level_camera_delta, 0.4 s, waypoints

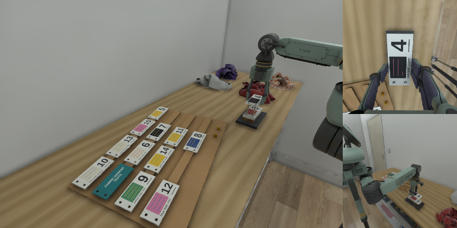R 393 360 787, 1 100 0, 79 -1 -62, 55. Base. Camera 479, 0 49 87, 100 0 0

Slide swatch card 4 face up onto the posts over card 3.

R500542500500500500491
